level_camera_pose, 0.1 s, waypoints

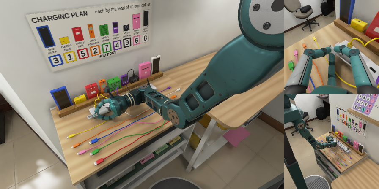R -201 540 462, -87 49 -4, 27 55 79, 11, tips 0 -10 150, 14 8 152, -13 8 152. Base. Camera 592, 1 67 74, 100 -1 0
R450635366413549496527555579011t500500500i500500500m500500500 B500500500

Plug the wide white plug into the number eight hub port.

R449636366414550496528555579000i492496496m508496496
